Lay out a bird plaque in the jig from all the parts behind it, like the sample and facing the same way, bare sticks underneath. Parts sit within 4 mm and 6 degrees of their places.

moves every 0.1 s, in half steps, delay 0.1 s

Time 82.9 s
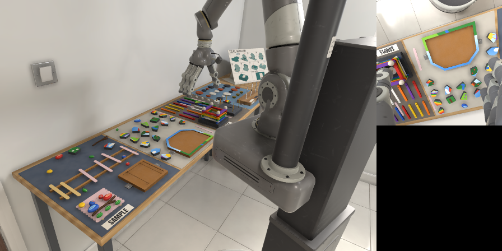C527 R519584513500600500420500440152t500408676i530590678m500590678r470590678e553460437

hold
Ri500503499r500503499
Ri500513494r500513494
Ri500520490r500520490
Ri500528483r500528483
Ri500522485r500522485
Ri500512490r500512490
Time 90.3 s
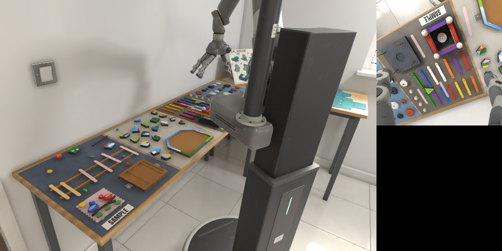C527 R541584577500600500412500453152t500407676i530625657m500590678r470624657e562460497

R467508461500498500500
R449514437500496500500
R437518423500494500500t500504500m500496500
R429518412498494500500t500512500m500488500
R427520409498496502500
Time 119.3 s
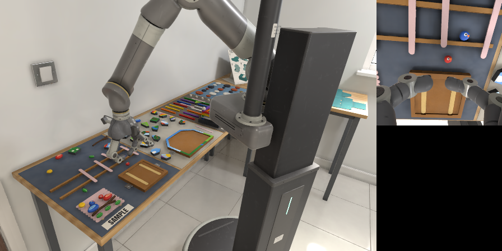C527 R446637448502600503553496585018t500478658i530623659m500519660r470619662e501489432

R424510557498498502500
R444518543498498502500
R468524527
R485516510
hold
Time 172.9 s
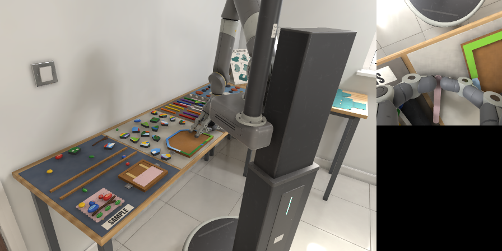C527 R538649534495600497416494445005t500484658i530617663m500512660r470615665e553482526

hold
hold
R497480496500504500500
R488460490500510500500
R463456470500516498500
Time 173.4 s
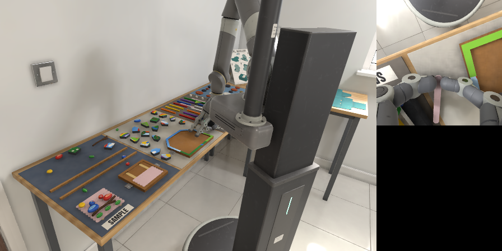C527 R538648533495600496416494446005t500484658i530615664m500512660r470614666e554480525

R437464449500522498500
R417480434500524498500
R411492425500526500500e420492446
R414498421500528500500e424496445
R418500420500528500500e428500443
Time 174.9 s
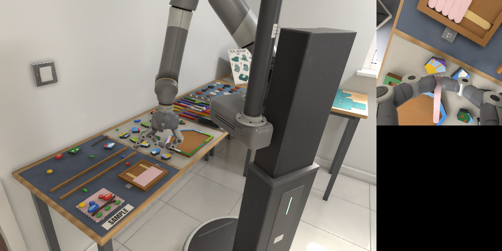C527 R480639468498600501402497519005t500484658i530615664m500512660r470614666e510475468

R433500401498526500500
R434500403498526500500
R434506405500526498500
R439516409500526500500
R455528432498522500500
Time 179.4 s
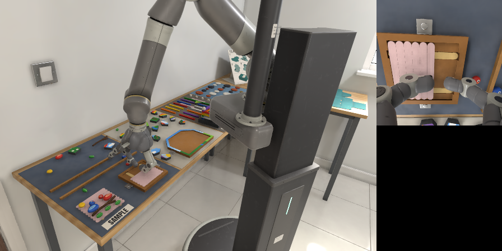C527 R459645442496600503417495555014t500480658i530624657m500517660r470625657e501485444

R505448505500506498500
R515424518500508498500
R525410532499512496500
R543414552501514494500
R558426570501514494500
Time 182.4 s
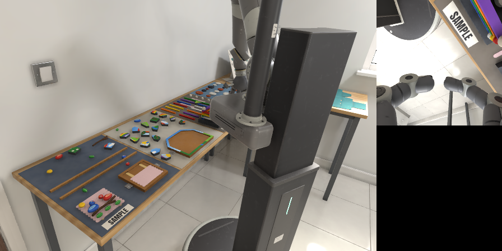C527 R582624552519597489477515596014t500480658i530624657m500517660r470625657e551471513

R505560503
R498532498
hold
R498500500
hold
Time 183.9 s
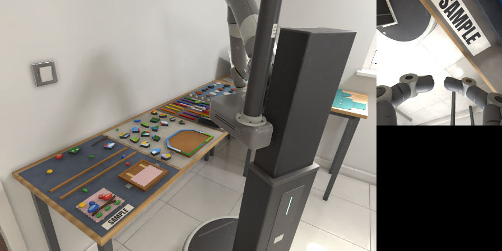C527 R585645554520597488480516597014t500480658i530625657m500517660r470625657e551487530

R544500471
R541500475
R531498481
R517494489
R503488495
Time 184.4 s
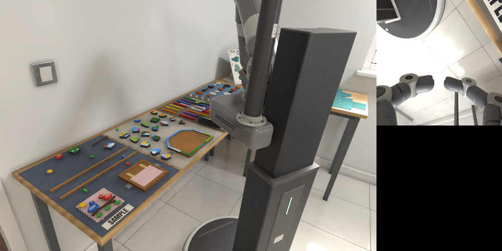C527 R595645547520597489480515597014t500480658i530625657m500517660r470625657e558485531

R500480500
R500478500
R500486500
hold
hold
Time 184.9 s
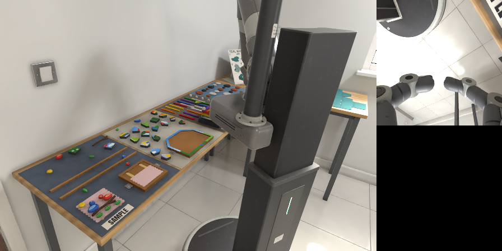C527 R596641546520597489480515597014t500480658i530625657m500517660r470625657e558482527

R494490513502512502500t500497500m500503500
R488484526505526505500
R479486546507542507500t500498500
R470490564509554509500
R463496575512560510500
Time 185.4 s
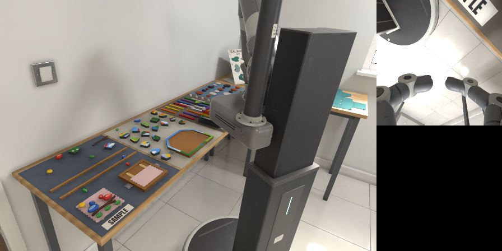C527 R593638552515598489499512599019t500478658i530625657m500520660r470625657e560481527

R462502577514564510500
R461510575515562508500
R464518567517558505500
R477524544515546504500
R490528524511532502500
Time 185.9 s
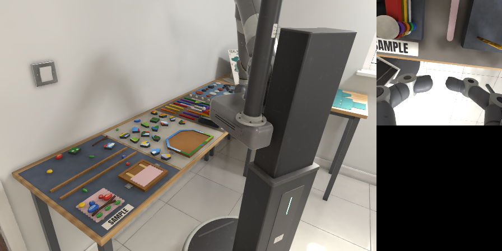C527 R583639571503600495550503587019t500478658i530625657m500520660r470625657e558486531

R497518509506516501500
R498504502
hold
hold
R500480500
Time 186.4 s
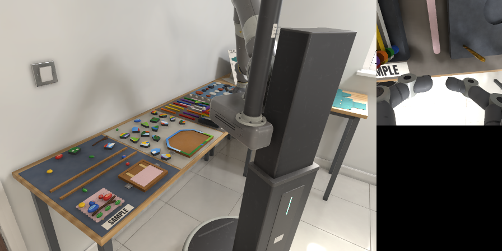C527 R581644576502600501567498575019t500478658i530625657m500520660r470625657e558488533

R500456500500496500500t500501500m500499500
R501428496494478499500t500503499i500499501m500496498r500499501
R502412488488458498500t500502500i500501500m500497500r500501500
R505408469485446496500t500503499i500499501m500496498r500498502
R510418446483440495500t500505498i500493506m500493497r500494505
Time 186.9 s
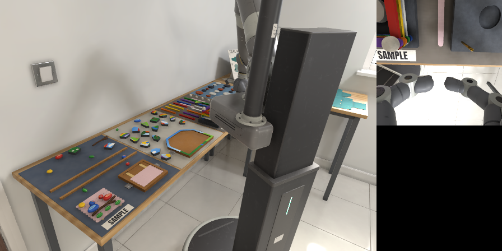C527 R581629575502600498553501585015t500480657i530625657m500518659r470625657e556479524

R514462421483436493500t500500501i500500499m500501500r500499500
R516514410484436490500t500499501r500504496
R513558431486440488500i500503497m500504502r500508493
R506582461488446488500i500503497r500508493
R501576484492464491500i500506495r500505496
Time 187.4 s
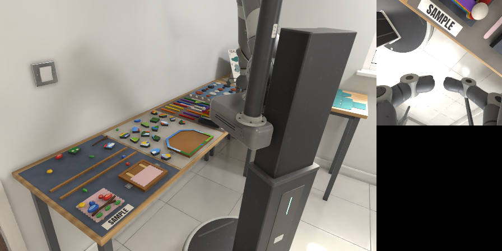C527 R585625556514598489498511599013t500481658i530619662m500517659r470621660e556472516

R499556496497482496500r500501499
R500528498
R500508498500498500500
hold
hold
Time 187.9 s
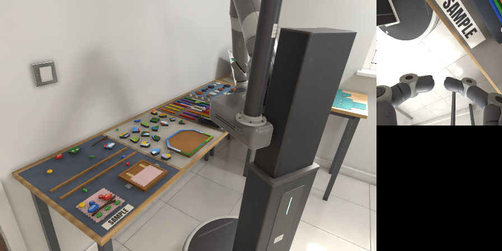C527 R585638554520597488480516597014t500480658i530624658m500517660r470625657e552481525

R500518502
R501534504500502500500
R501532504
R500522500
R502512498
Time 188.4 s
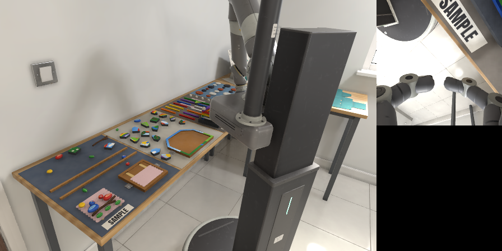C527 R585643554520597488480516597014t500480658i530624657m500517660r470625657e552485529

R502508500
R509504494
R520500487
R535500476i500499501
R544500471i500500499
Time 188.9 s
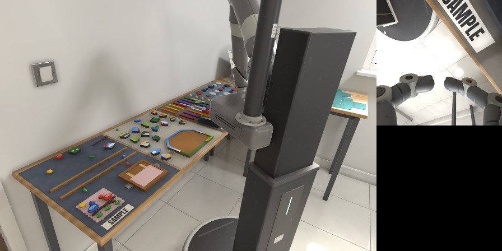C527 R587645553520597488480516597014t500480658i530625657m500517660r470625657e553486530

R540500473
R529498479
R515494490i500503497
R503488495i500503497
R500480500i500503497
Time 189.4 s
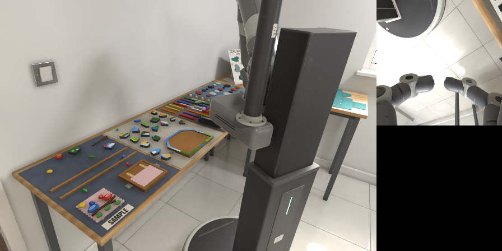C527 R596645547520597489480515597014t500480658i530620661m500517660r470625657e560484530

R500478500
R500486500i500503497
Ri500506495
hold
Ri500504497
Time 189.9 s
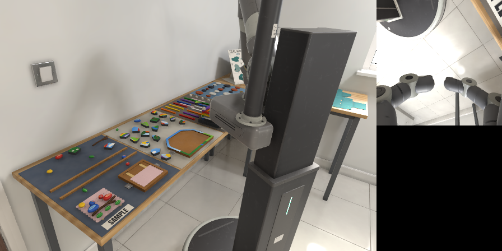C527 R596641546520597488480516597014t500480658i530619662m500517660r470625657e559481527

R500498502500502500500t500497500i500503497m500503500
R496490513503512504500
R488484526505524505500
R479486544507540507500t500499500e504498499
R469492562509552509500e503506506
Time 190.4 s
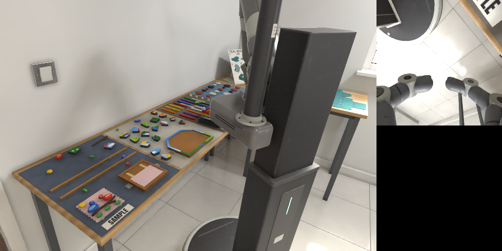C527 R595639549517598488490513599019t500478658i530624657m500520660r470625657e561480526

R463496575512560510500e504512512
R462500577514564510500
R461510575515562508500
R464520567517558505500
R475526547515546504500
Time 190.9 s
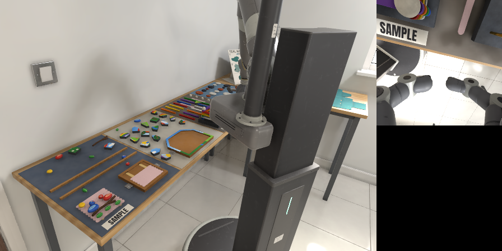C527 R584639569504600494544504590020t500478658i530625657m500520660r470625657e559484530

R487528522511530502500
R497518509506516501500
R500506502
hold
hold
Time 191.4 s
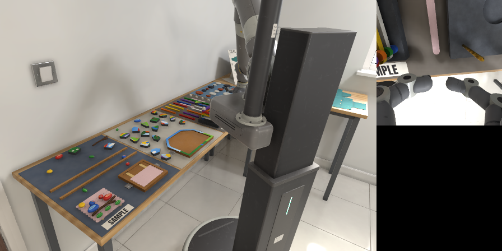C527 R581644576502600501566498575020t500478658i530625657m500520660r470625657e558488533

R500480500
R500456500500496500500t500503500m500497500
R499432496496480499500t500503499i500498501m500496499r500498501
R502418489489462498500t500502500i500501500m500498500r500499500
R505414469485450496500t500503499i500499501m500496498r500498501
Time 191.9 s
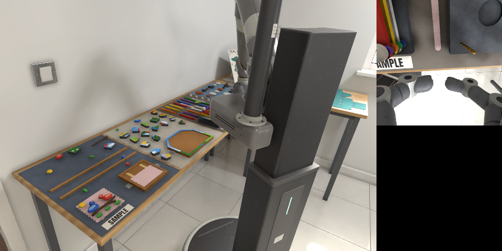C527 R581635576502600500561499579016t500479658i530624657m500518660r470624657e557482528

R511422445483444495500t500501501i500501499m500500501r500502499
R516462422485442492500t500502499i500498502m500496499r500500501
R518512412485442492500t500499500i500501499m500501501r500501499
R513554431484444490500
R507576458488448490500i500501499m500502501r500501499
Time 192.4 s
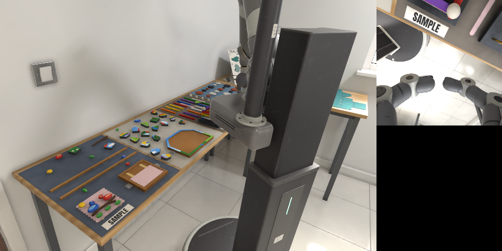C527 R584622559510599490513508599011t500481657i530624658m500515659r470624657e558471515

R501570480491458491500r500503497
R499550492495472493500r500503497
R500526498499486496500r500504496
R500508500500496500500
hold
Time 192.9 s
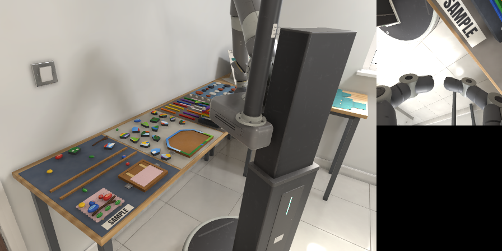C527 R585637553520597488481516597014t500480657i530624657m500517660r470620661e552480525

R500500500500500500500
R500502500
R500518500
R500534502
R500534502
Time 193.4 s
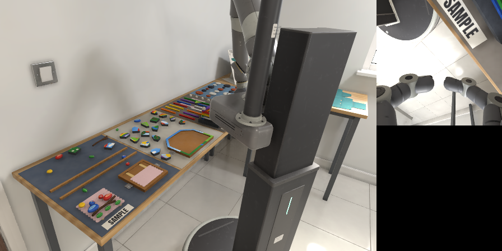C527 R585639553520597488480516597014t500480657i530624657m500517660r470621660e552482526

R500522500
R500512498
R502508500
R509504494
R518500487
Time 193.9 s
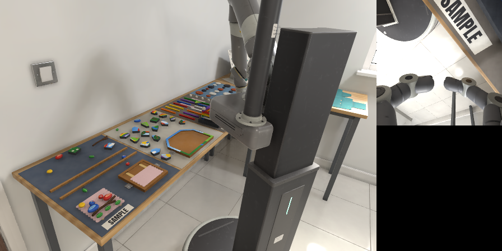C527 R585645553520597488480516597014t500480657i530624657m500517660r470621660e552486530

R535500476i500499501
R546500470i500500501
R540500473
R529498479
R515494490
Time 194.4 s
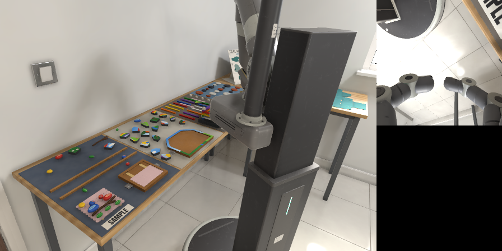C527 R595645547520597488480516597014t500480657i530625656m500517660r470621660e559485531

R506488497i500501499
R500480500i500502498
R500478500
R500486500
hold
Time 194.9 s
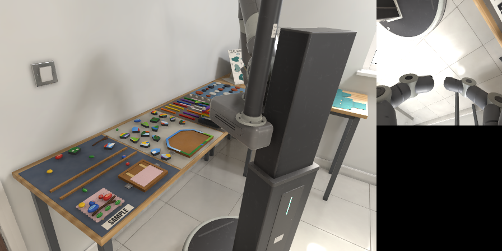C527 R596642546520597488480516597014t500480657i530623659m500517660r470621660e560481528

Ri500503497
hold
R498498502500502500500t500498500m500503500
R494490511502512502500
R488484526505526505500
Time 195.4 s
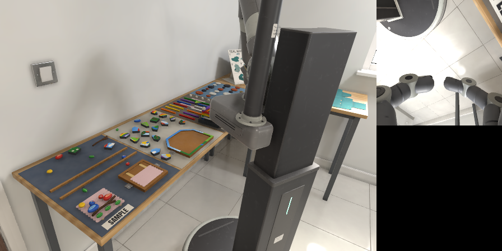C527 R596641546520597488481516597015t500480657i530622659m500518660r470621660e560481527

R479486546508540509500
R471492561510552511500
R463496575512560510500
R460500577514564510500
R461510575515562508500
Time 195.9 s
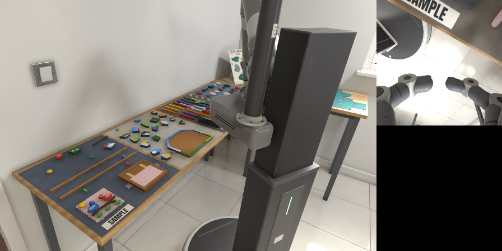C527 R589638560508599490521508597019t500478657i530622659m500520660r470621660e563481528

R466518566517558505500
R477526546515546504500
R488528524511532502500
R495518509506516501500
R500506500502504500500
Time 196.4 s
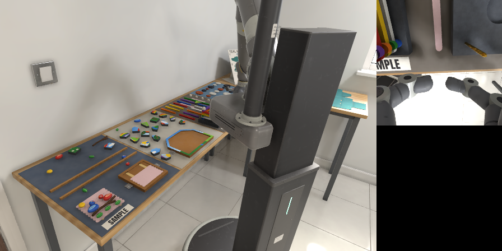C527 R581642575501600500563499578019t500478657i530622659m500520660r470621660e560487533

hold
hold
R500480500
R498458500500496500500t500501500i500502498r500504497
R499434496496480499500t500503500i500501499m500497499r500503497
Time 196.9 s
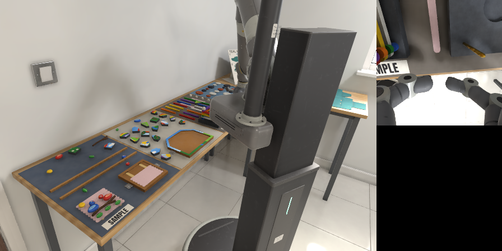C527 R581642576501600501566498575019t500478657i530622659m500520660r470621660e560486532

R502420489489460498500t500502500i500502498m500498500r500503497
R505414471485448496500t500503499i500502498m500496498r500500499
R512424447483444495500t500505498i500499501m500492496r500493506
R514462423485442492500t500501500i500503497m500498500r500501500
R516510412485442492500t500502499i500501499m500496499r500497503
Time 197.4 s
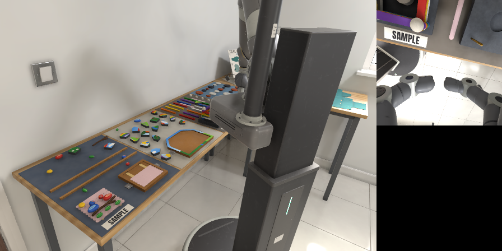C527 R582622569505600494534504594011t500481657i530620661m500516658r470622659e559473518

R511552431486444490500t500498502i500505496m500504503r500504497
R508574460488448490500t500498501
R501570482491460491500
R499550492495472493500
R499526496497486496500
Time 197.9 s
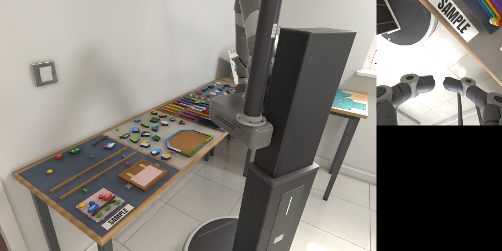C527 R585634554518598488486515598012t500481658i530624658m500517660r470624658e556478522

R500506500500496500500
hold
hold
R500520498
R500538500
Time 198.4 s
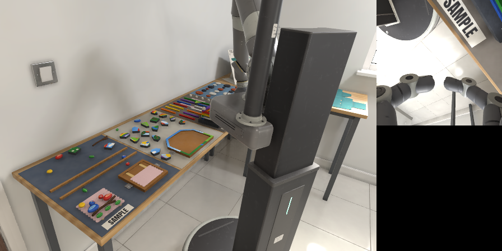C527 R585637553520597488480516597013t500481658i530625657m500517660r470624657e554480525

R500534502
R500522500
R500514498
R502508498
R509504494
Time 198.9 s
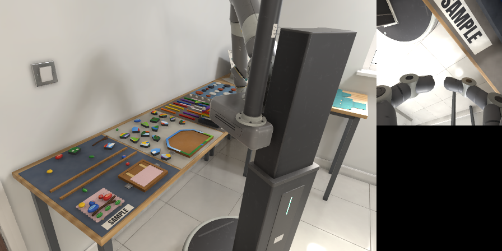C527 R585645553520597488480516597013t500481658i530625657m500517660r470624657e554486530

R520500487
R535498478
R546500472
R540500473
R529498479
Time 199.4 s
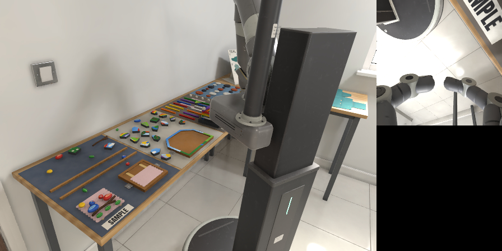C527 R593645549520597489480515597013t500481658i530625656m500517660r470624657e559485531

R517494489
R506488497
R500480500
R498478500
R500486500
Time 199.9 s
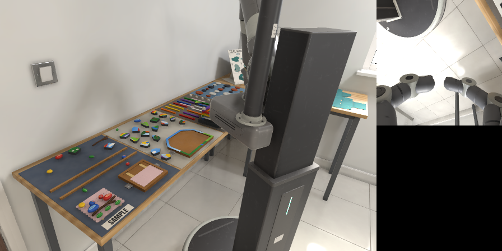C527 R597643546520597489480515597013t500481658i530625656m500517660r470624657e562482529

hold
hold
hold
R494490511502512502500t500497500m500503500
R486484527505526505500
